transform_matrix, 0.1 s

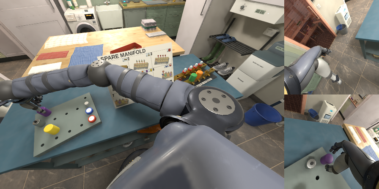R 660 153 82, 0 0 -100, 97 23 0, 50, tips 15 15 124, 23 79 125, 6 79 125, -10 40 66, -21 39 59. L 297 558 239, 0 0 -100, -88 -48 0, 96, tips 15 12 123, 21 -106 124, 4 -106 125, -12 -107 122, -28 -104 102. Base. Head -45 52. Camera 103 -53 525, 43 -43 -79, -71 -70 0
right matrix: -0.230 0.973 -0.005 0.660 0.973 0.230 0.000 0.153 0.001 -0.004 -1.000 0.082; gripper: 0.050; thumb: 0.015 0.015 0.124; index: 0.023 0.079 0.125; middle: 0.006 0.079 0.125; ring: -0.010 0.040 0.066; little: -0.021 0.039 0.059
left matrix: 0.484 -0.875 0.001 0.297 -0.875 -0.484 0.003 0.558 -0.002 -0.002 -1.000 0.239; gripper: 0.096; thumb: 0.015 0.012 0.123; index: 0.021 -0.106 0.124; middle: 0.004 -0.106 0.125; ring: -0.012 -0.107 0.122; little: -0.028 -0.104 0.102
base: 0.000 0.000 0.000
head: -0.791 0.916

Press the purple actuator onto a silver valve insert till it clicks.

right matrix: -0.230 0.973 -0.005 0.660 0.973 0.230 0.001 0.153 0.002 -0.005 -1.000 0.069; gripper: 0.042; thumb: 0.015 0.019 0.124; index: 0.023 0.075 0.125; middle: 0.006 0.075 0.125
